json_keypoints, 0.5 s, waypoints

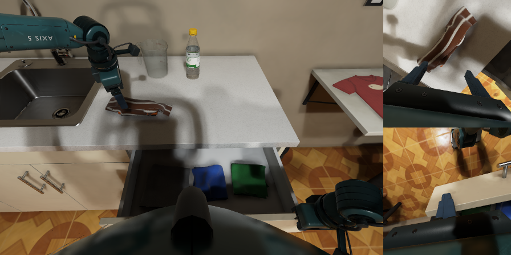R 239 -299 864, 5 0 -100, 1 100 0, 0. L 592 233 1032, 20 0 -98, -92 -34 -19, 91. Base. Head 0 48. Camera 107 0 1403, 67 0 -74, 0 -100 0
{"right": {"points": [232.4, -298.9, 983.8, 238.5, -308.7, 863.9, 238.7, -288.7, 864.0]}, "left": {"points": [567.5, 232.9, 1150.0, 540.8, 214.4, 1021.8, 643.1, 251.5, 1043.2]}, "base": [0.0, 0.0, 0.000], "head": [0.002, 0.838]}

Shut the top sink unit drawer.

{"right": {"points": [279.3, -298.4, 982.9, 297.6, -309.5, 864.3, 297.6, -286.7, 864.4]}, "left": {"points": [568.4, 232.8, 1149.6, 541.6, 214.4, 1021.5, 643.9, 251.5, 1042.8]}, "head": [0.002, 0.836]}
